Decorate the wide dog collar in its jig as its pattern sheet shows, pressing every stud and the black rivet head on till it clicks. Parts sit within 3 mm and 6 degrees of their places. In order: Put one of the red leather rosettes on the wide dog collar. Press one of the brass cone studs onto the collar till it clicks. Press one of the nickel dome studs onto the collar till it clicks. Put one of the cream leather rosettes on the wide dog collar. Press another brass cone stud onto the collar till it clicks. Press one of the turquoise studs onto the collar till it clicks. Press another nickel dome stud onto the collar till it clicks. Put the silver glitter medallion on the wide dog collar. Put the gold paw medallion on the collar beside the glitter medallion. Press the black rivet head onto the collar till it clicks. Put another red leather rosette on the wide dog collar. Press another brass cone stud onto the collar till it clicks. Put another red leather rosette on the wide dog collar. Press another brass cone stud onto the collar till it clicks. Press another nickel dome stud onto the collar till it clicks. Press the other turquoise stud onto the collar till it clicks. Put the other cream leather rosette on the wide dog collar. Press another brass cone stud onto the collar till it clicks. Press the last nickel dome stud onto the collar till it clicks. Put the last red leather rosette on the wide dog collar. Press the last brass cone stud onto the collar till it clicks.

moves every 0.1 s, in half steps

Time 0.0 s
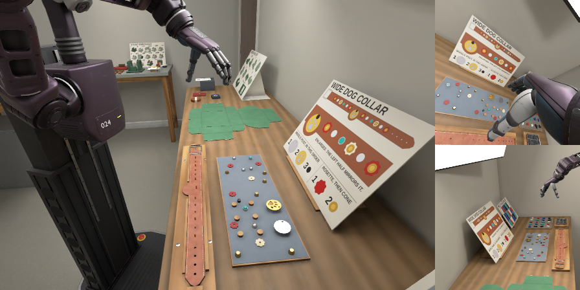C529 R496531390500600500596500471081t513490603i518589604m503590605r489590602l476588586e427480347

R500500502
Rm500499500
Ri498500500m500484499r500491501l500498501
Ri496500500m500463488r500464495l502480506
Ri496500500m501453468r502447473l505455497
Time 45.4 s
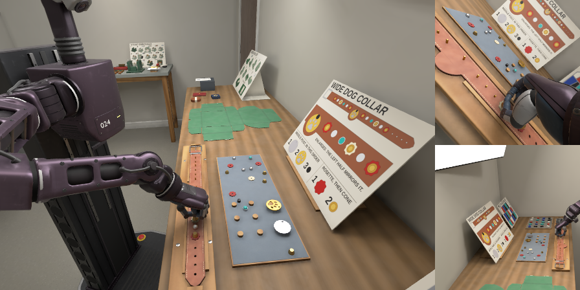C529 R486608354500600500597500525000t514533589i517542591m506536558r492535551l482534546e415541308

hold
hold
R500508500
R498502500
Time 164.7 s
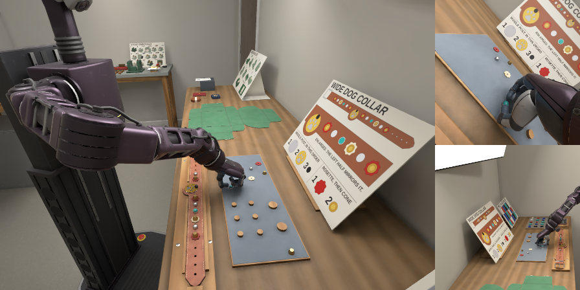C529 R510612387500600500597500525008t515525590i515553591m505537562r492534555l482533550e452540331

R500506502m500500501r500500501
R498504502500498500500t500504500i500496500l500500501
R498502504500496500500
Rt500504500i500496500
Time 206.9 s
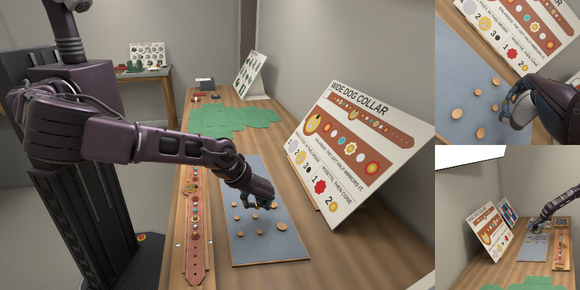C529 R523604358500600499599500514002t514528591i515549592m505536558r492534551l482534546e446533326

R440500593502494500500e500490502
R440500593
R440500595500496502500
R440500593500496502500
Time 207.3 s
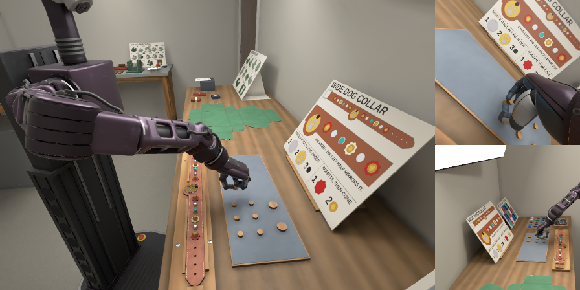C529 R511604377500600500599500517002t514528591i515549592m505536558r492534551l482534546e447532327

R442500593500494500500
R440500593
R442500593500496502500e536508541
R442498593500494502500e538504547
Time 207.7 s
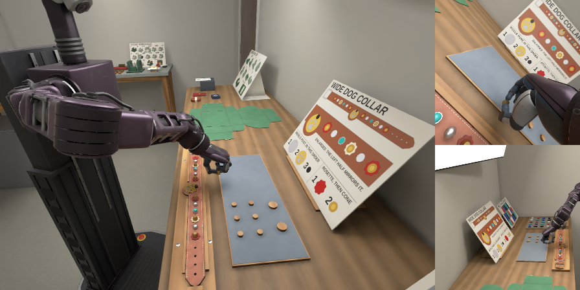C529 R499604396500600500598500520002t514528591i515549592m505536558r492534551l482534546e453535333

R440500593e541506555
R440500593500496500500e541514561
R441500591500496500500e542510573
R449506583500496500500e541494577
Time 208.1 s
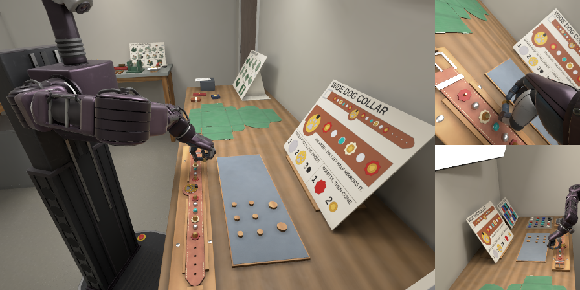C529 R487604415500600500597500523002t514528591i515549592m505536558r492534551l482534546e462537345

R456512570500496500500e532496576
R468518551e522506552
R479516532i501497498
R491508515500498500500
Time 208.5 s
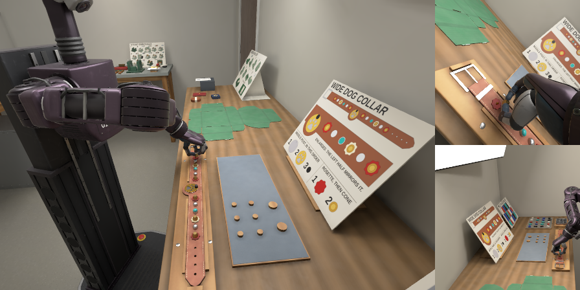C529 R481607426500600500597500524002t514528591i515549592m505536558r492534551l482534546e467537357

hold
hold
hold
R498500502
hold
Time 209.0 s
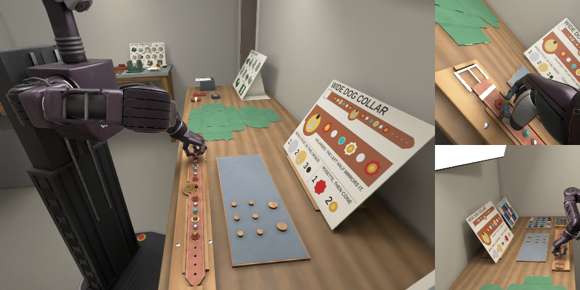C529 R480607426500600500597500525002t514528591i516549592m505536558r492534551l482534546e467538358

R499500506
R499502508
R499502508
R499504506
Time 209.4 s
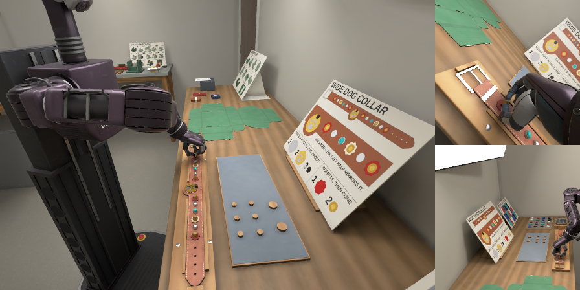C529 R480608427500600500597500525002t514528591i516549592m505536558r492534551l482534546e467538359

R498504504
R498504502
R498504502
R498504502
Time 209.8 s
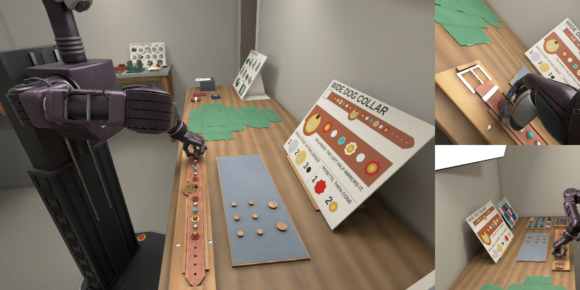C529 R480609428500600500597500525002t514528590i516549592m505536558r492534551l482534546e467539359

R498506502
R500508500
hold
hold
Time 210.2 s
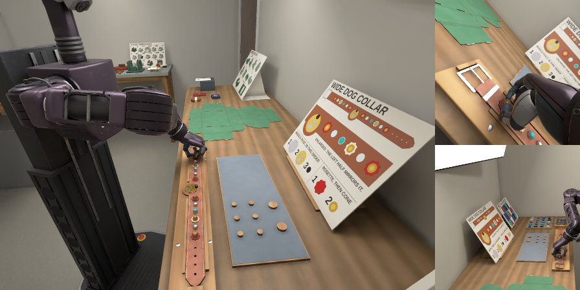C529 R480609428500600500597500525001t514529590i516549591m505536558r492534551l482534546e467540359

hold
R498498502
R498494502
R498490502
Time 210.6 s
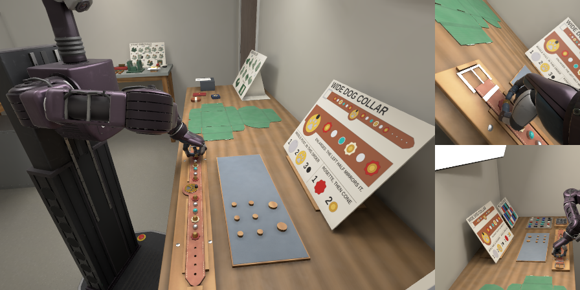C529 R480609428500600500597500525002t514529590i516549591m505536558r492534551l482534546e467540359

R500490500
R500492500
hold
R498500502
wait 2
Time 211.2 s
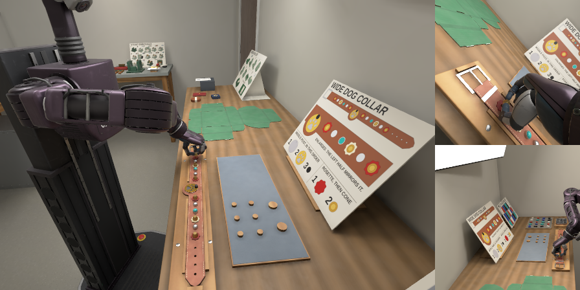C529 R480608428500600500597500525002t514528590i516549591m505536558r492534551l482534546e467539359

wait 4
R498504500
R498506500
R498506500
R500506502
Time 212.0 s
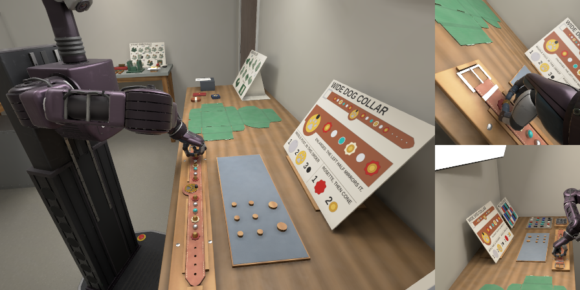C529 R480609427500600500597500525002t514528590i516549591m505536558r492534551l482534546e467539359

R500506502
R498506502
R498506500
R500506500
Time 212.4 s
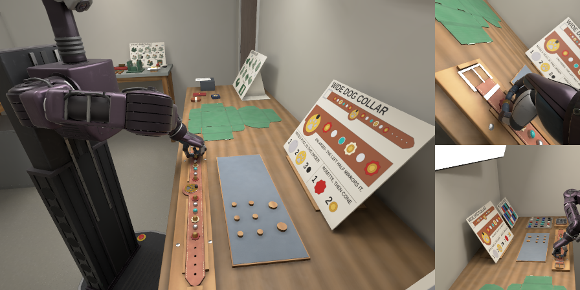C529 R480610428500600500597500525002t515528590i516549591m505536558r492534551l482534546e467540359

hold
hold
hold
Rt500502499
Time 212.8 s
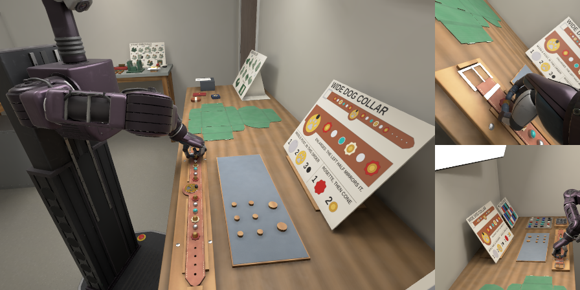C529 R480610427500600500597500525002t515528591i516549591m505536558r492534551l482534546e467541359

R500498502t500501500i500499500
R500496502t500499500i500501500
R498492502t500497500i500504500
R498484500t500497500
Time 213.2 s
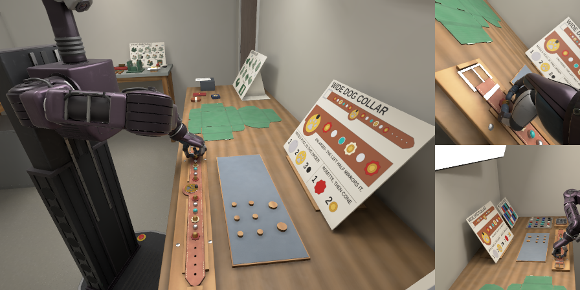C529 R480609427500600500597500525004t515526591i516550591m505536558r492534551l482534546e467540359

R498480498t500498500i499503500m500500501r500500501l500500501e498480500
R500486500i499502500m500500503r500500502
Rm500500504r500499503l500500501
R500498502l500500501
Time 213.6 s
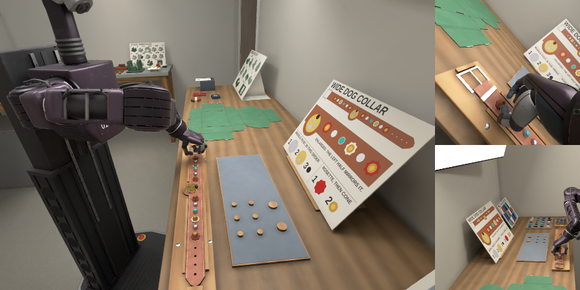C529 R480607427500600500597500525008t515525591i515554591m505536560r492534553l482534547e467537359

Rt500505500i501496501r500500503l501499503
hold
Ri500495500r500500501
Ri500495500
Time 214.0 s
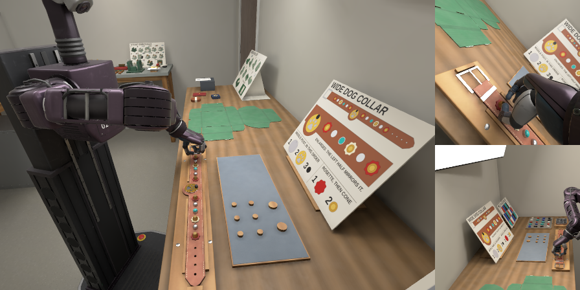C529 R480606427500600500597500525001t515529591i516550592m505536562r492534556l482533550e467537359

Rt500502500i500495500
Rt500502500i501495500
Rt500503499i501495499
Rt500504499
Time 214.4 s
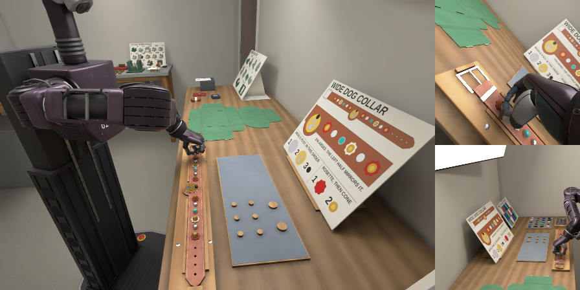C529 R480607427500600500597500525000t515531591i516544592m505536562r492534556l482533550e467537359

Rt500504500
R498504502t500504500
R498508502t500500499
Rt500502498i500496498m500500499r500500499l500500499
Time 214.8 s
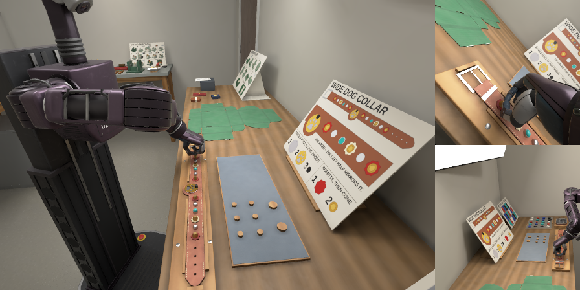C529 R480607427500600500597500525000t515533591i516543592m505536562r492534556l482533550e467538359

Rm500500498r500500498l500500498
Rm500500498r500500497
Rm500500498l500500498
Rm500500498r500500498
R500502500r500501498l500501499
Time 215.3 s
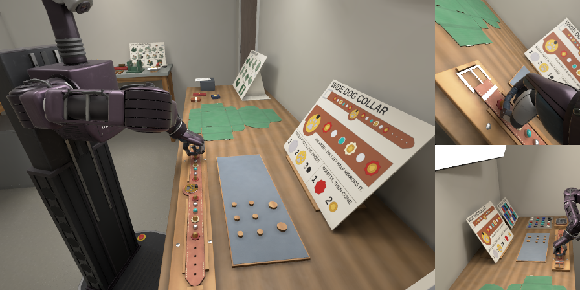C529 R480608427500600500597500525000t514533590i516542591m505536559r492534553l482533547e467538359

R500506500m500501498l500501499
R500510500
R498512500t501506497i501495497
R498514500t502513493i502489493
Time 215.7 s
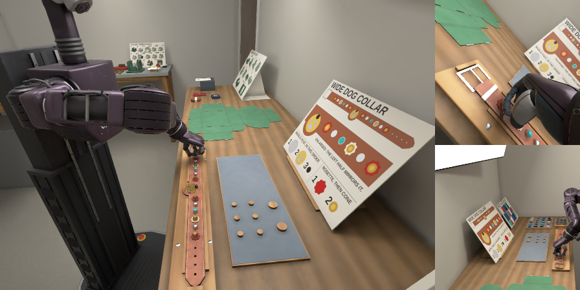C529 R480608427501600500597499525000t514533590i516542590m505537557r492534551l482534546e467539358

R498518500t503518488i504484488m500500499r500501498l500500499
R498518500t503518489m500500498l500500498
Rm500500498r500500498
Rm500500498r499500498l500501498
Rm500500498
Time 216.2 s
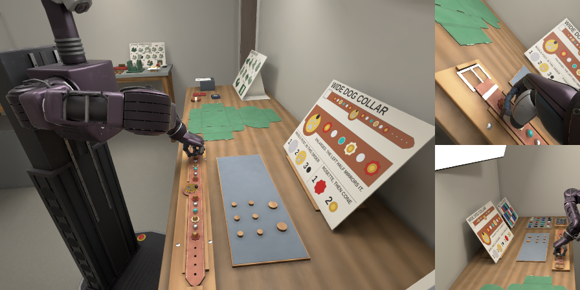C529 R480609427501600500597499525000t514533589i516541590m506537555r492535548l482535544e467540358

hold
R500514500m500501498r500501499
R500504500l500500499
R500490500
R500482500
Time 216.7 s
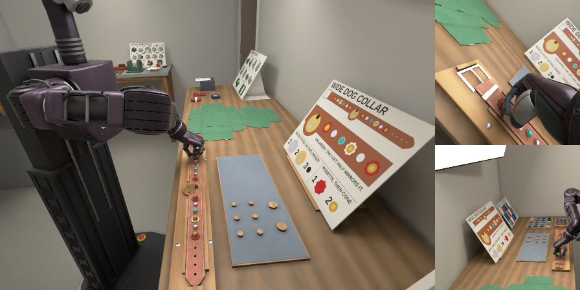C529 R480608427500600500597500525000t514534590i516541591m506538552r491536547l481535543e467539358

R498474500i504485488
R499464492t502510494i502494493m500499502r500500501l501500501e495464486
R502452482500498500500t498492500i498512500m500499503r500498505l501498505e488452473
R509436465500494500500t498478501i497521501m500499508l501498504e474440454
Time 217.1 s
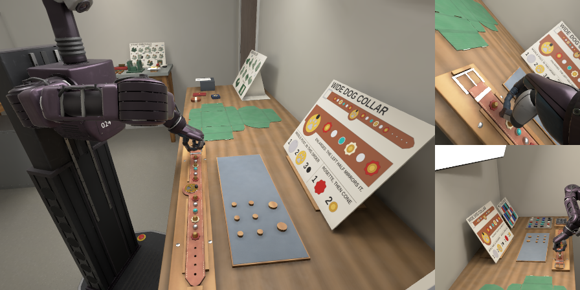C529 R480601425500600500597500526000t514534589i516544590m506537554r491535549l482534544e466532356

R512426449500492500500t498477502i497524502m500499505r500499506l500499505
R515422439500492500500m500500505
R515424435500492500500m500500503r500499502
R516428432500492500500r500500501l500500501
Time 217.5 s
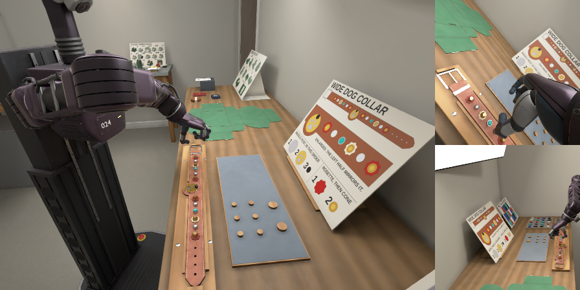C529 R483585413500600500595500531027t512512591i513567592m506537561r492534555l482533549e456520341

R518432428500492500500r500500501
R518432426498492500500e424460436
R520434424498492502500t501499500e423466440
R520436424500492502500e425478448
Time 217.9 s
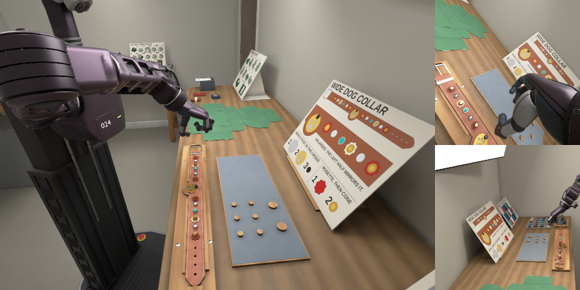C529 R486573399501600500593500536028t512511591i513568592m506537562r492534555l482533550e440512327

R520438424500492500500
R515450437
R512464453498496500500
R508480475498496500500
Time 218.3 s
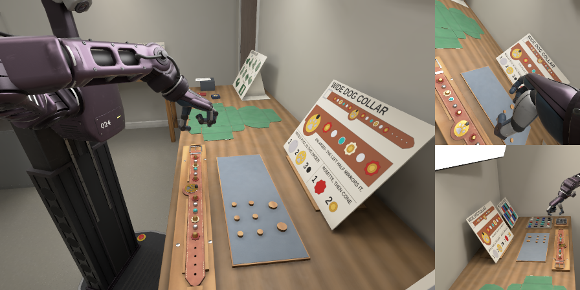C529 R490561383500600500591500540029t513510591i513568592m506537562r492534555l482533550e429511320

hold
hold
hold
hold
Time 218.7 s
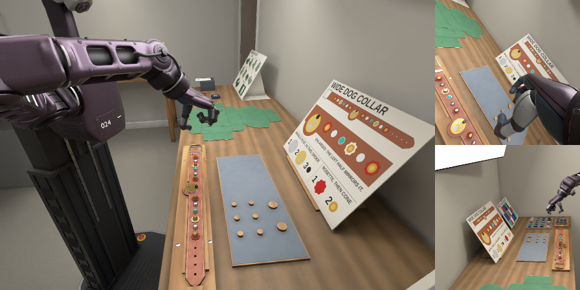C529 R490560382500600500591500542029t513510591i513568592m506537562r492534555l482533550e428512319

hold
hold
hold
hold
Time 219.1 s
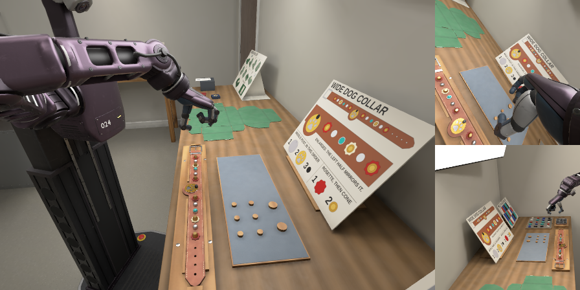C529 R490560382500600500591500542029t513510591i513568592m506537562r492534555l482533550e428512319

hold
hold
hold
hold
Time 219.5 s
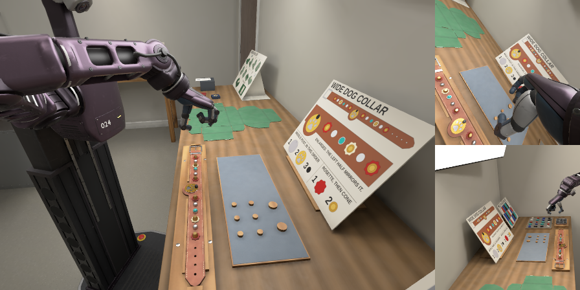C529 R490560382500600500591500542029t513510591i513568592m506537562r492534555l482533550e428512319

done
